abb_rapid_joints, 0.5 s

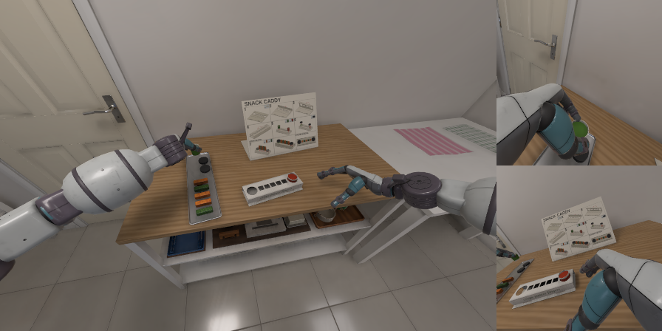R joints 112 103 -116 120 139 -9 -6, 529 -435 885, 20 74 -64, 96 -27 0, 119, tips 21 -14 152, 30 128 154, 6 130 155. L joints 91 36 -74 99 18 -65 128, 897 53 918, 48 -53 -70, -74 -67 0, 23, tips 21 -28 153, 22 -87 154, 9 -56 79. Torso joints 431. Camera 218 -22 1389, 70 -20 -68, -27 -96 0
T_ROB_R: MoveAbsJ [112.0,103.2,-115.7,120.1,139.0,-9.2,-6.2], vmax, fine, tool0;
T_ROB_R: g_MoveTo 119.0;
T_ROB_R: Set_thumb [21.2,-13.8,151.6];
T_ROB_R: Set_index [29.9,128.3,154.0];
T_ROB_R: Set_middle [5.7,130.3,154.7];
T_ROB_L: MoveAbsJ [90.7,36.1,-74.4,98.7,17.5,-65.0,128.3], vmax, fine, tool0;
T_ROB_L: g_MoveTo 22.9;
T_ROB_L: Set_thumb [21.5,-27.9,153.1];
T_ROB_L: Set_index [22.3,-86.5,154.5];
T_ROB_L: Set_middle [8.6,-55.9,79.1];
Set_torso [430.7];

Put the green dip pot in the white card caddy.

T_ROB_R: MoveAbsJ [111.8,103.3,-115.4,120.2,138.9,-9.2,-6.0], vmax, fine, tool0;
T_ROB_R: Set_thumb [21.2,-13.9,151.5];
T_ROB_R: Set_index [29.8,129.4,154.0];
T_ROB_R: Set_middle [5.8,130.1,154.3];
T_ROB_L: MoveAbsJ [88.2,32.6,-76.5,111.0,11.8,-78.9,134.9], vmax, fine, tool0;
T_ROB_L: g_MoveTo 7.9;
T_ROB_L: Set_thumb [22.3,-36.7,151.7];
T_ROB_L: Set_index [23.4,-78.7,153.4];
T_ROB_L: Set_middle [8.6,-56.0,79.1];
